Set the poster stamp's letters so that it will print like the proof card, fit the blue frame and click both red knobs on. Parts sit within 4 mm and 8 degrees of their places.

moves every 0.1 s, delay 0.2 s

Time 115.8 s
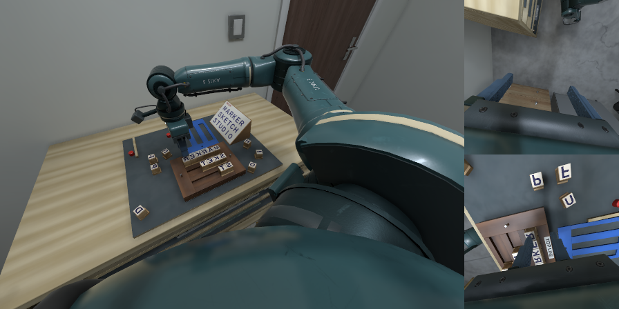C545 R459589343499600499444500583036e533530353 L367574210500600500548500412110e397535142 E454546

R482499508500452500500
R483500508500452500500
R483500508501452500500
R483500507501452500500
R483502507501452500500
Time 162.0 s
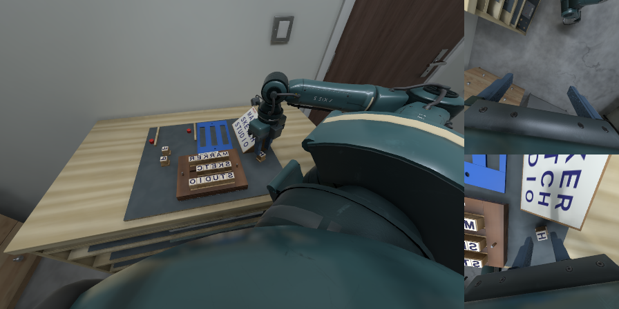C545 R526594347500600500581500558036e597540323 L367573210500600500548500412110e397535142 E454546

R500516500
R500512500
R500508500
hold
hold
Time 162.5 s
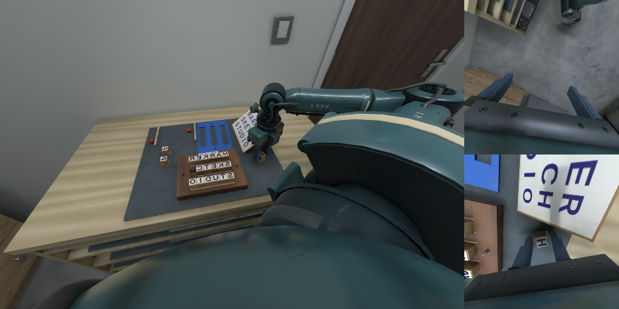C545 R526601347500600500581500559036e597540323 L367573210500600500548500412110e397535142 E454546

hold
R500500500500500500464
hold
hold
hold
hold
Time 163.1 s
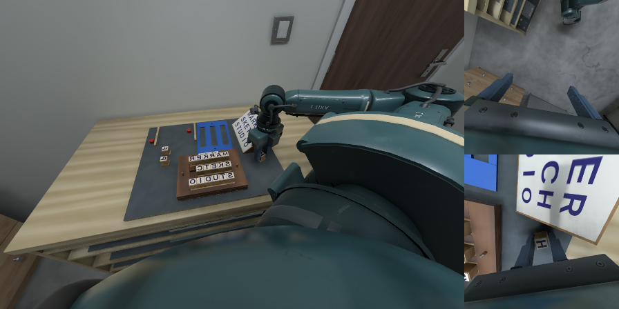C545 R526602347500600500581500559025e597540323 L367573210500600500548500412110e397535142 E454546

hold
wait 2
R500496500
R498491499500499500500
R489480496499494500500
R478471491499488501500
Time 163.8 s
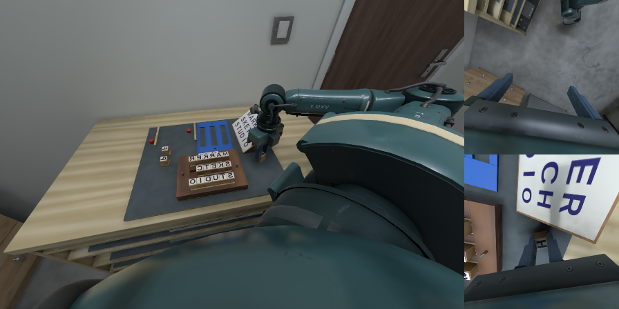C545 R526601347500600500581500559021e597540323 L367573210500600500548500412110e397535142 E454546

R462467486498479501500
R450471481498472502500
R443481479497468502500
R442491478497467502500e446481538 Le500500499
R441497477496467501500
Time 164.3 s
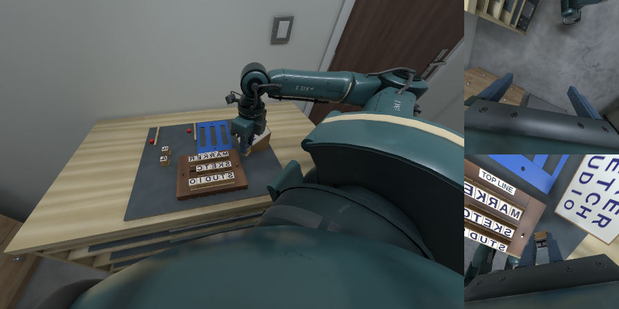C545 R511588342498600498561503579021e586537334 L367573210500600500548500412110e397535142 E454546

R442499477497468501500
R443501478496468501500
R448501480496470501500
R460503484497477501500
R473507489499485501500e467497503
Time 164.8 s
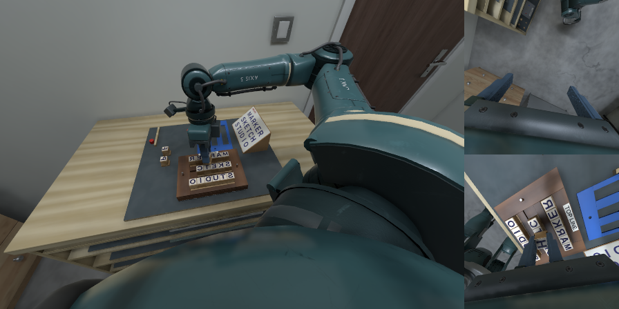C545 R481585330501600491506509599021e554528351 L367573210500600500548500412110e397535142 E454546

R486511495499492501500
R495513499
R500511501500500500500
R501507501
hold
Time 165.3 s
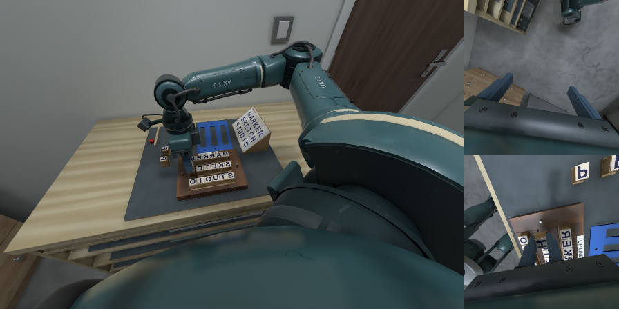C545 R469590325502599488481513597021e539528353 L367573210500600500548500412110e397535142 E454546

hold
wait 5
R501502501499500500500
R502504502
R502505501499501500500
R501505500
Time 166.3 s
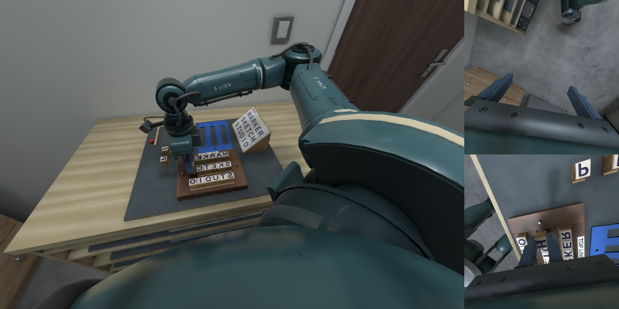C545 R469591326502599488481513597021e539529353 L367573210500600500548500412110e397535142 E454546

R500506500
R500507501
R500505501
R500502502501500500500
R500503501506500501500
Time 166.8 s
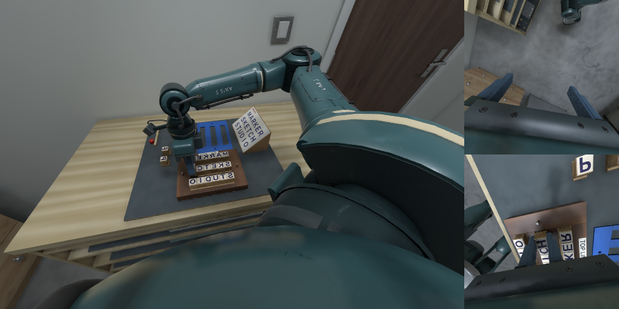C545 R469594326502599487482514597021e540530353 L367573210500600500548500412110e397535142 E454546

R500504500511500502500
R499504500509500502500
R499503500505500501500
hold
hold
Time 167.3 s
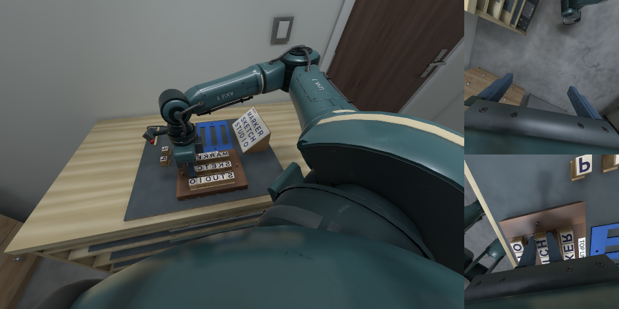C545 R469596326500600497481503598021e539530353 L367573210500600500548500412110e397535142 E454546

hold
R500501501500500500510
hold
hold
hold
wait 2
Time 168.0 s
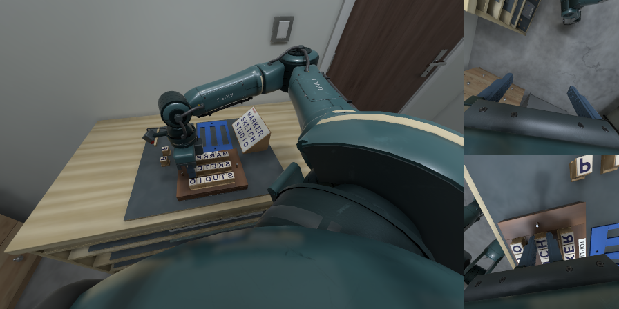C545 R469597326500600499481501598022e538530353 L367573210500600500548500412110e397535142 E454546

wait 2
R500496500
R500492500
R500485499
R501481499500500500506
R501484500
